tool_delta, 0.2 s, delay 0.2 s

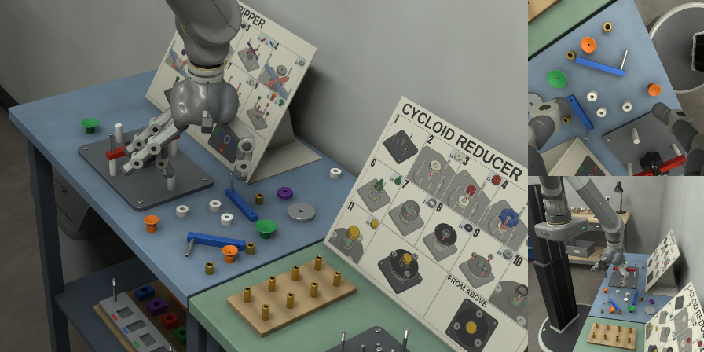R -68 812 1251, -3 100 0, -100 -3 -5, 101, tips 0 -69 176, 30 125 157, 0 56 178, -30 125 157. Camera 962, 3 55 83, 100 -5 0

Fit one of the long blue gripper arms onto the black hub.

R532476524499500505467t500515500i500500500m500479482r500500500
